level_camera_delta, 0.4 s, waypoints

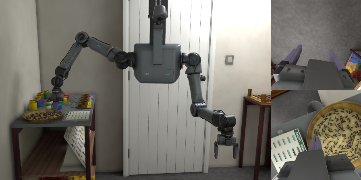R -562 532 1939, -2 94 -34, -100 0 6, 2. L 515 677 1516, 0 100 0, -100 0 4, 94. Base. Camera 1439, 0 19 98, 100 -1 0

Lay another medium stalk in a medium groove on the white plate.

R602505526500492499498 L500500500 B500500500
